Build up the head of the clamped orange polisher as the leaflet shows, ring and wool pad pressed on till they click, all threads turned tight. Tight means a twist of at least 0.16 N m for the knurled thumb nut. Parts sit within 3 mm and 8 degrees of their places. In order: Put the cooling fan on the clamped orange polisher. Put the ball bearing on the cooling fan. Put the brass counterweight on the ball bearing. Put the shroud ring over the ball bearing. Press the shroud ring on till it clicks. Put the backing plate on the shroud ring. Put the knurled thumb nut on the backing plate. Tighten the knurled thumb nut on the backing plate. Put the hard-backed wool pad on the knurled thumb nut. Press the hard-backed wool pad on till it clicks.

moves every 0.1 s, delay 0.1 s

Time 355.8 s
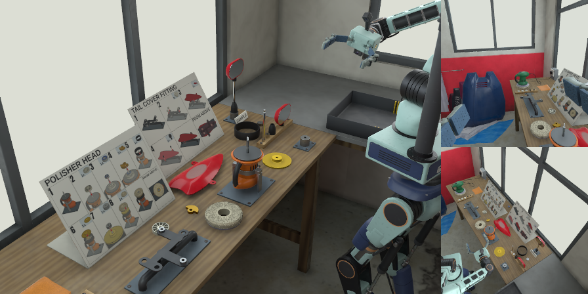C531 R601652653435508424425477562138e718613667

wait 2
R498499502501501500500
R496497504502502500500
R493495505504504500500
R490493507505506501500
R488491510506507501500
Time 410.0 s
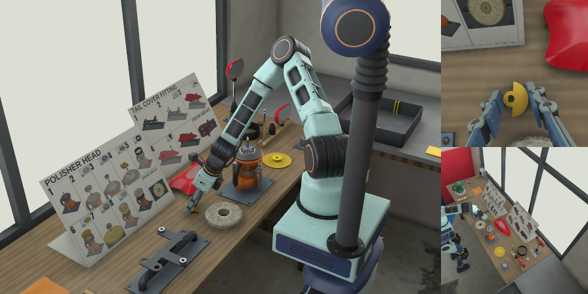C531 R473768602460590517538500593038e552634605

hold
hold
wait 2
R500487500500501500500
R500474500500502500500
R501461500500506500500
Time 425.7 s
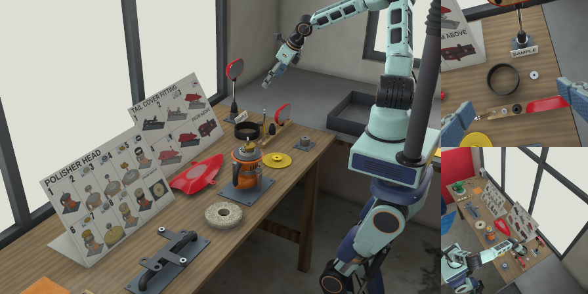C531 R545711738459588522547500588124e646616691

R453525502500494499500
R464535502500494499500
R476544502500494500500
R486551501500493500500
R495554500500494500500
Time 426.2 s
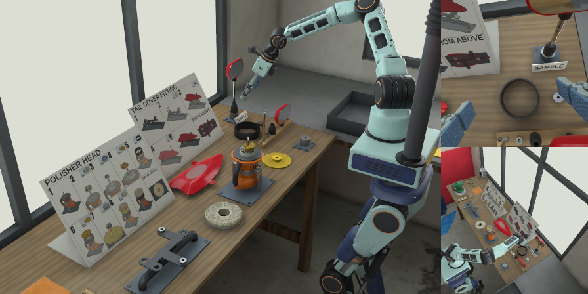C531 R526727738459590517538500593124e631629700

R500552500501495500500
R502548500501496500500
R501539500500498500500
R501526500
R501512500
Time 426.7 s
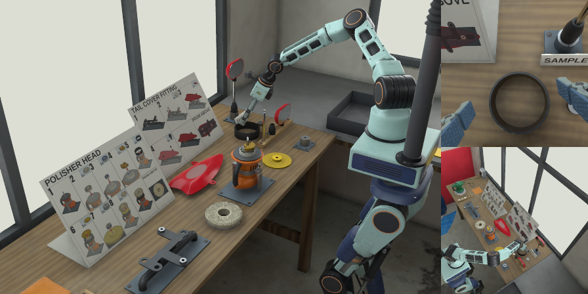C531 R525753738458590513530500596124e626645706

hold
hold
hold
R501507500
R502515500500499500500
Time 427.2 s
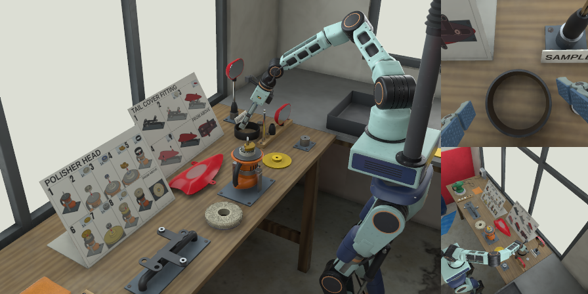C531 R525757738458590513530500595124e625647706

R501518500
R500516500
R500515500
R500514500
R500509500
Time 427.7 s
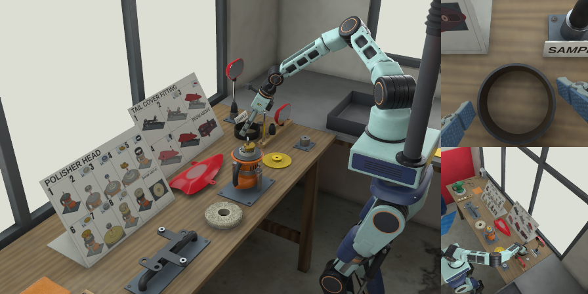C531 R525765738458590513529500596124e624651707

hold
hold
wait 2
R500500500500500500477
hold
hold
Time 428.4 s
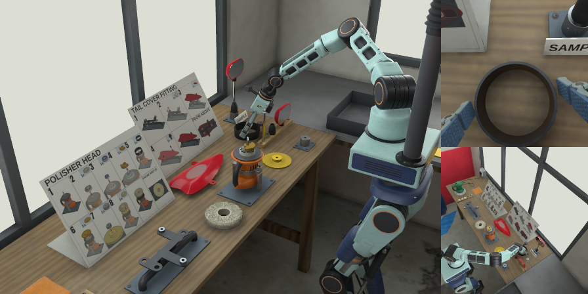C531 R525767738458590513529500596123e623653708

hold
hold
hold
hold
hold
R500486500
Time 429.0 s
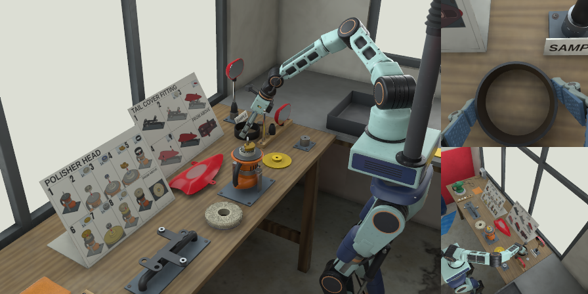C531 R525767738458590513529500596112e623653708

R500471500
R500457500
R500450500
R500445501
R499444499
